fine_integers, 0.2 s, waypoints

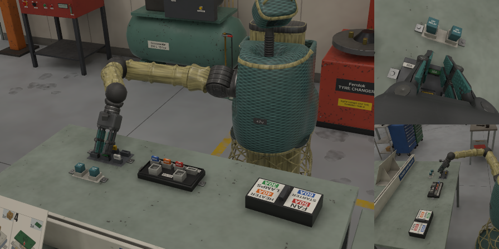R 678 -523 59, 59 -6 -81, -10 -99 0, 28. Base. Camera 2070 420 1049, -81 -34 -48, -35 93 -5
67806,-52319,5887,29558,-1492,9616,2778,0,0,0

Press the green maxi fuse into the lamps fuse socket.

67893,-51618,9325,29529,-1486,9617,0,-4,1,-3
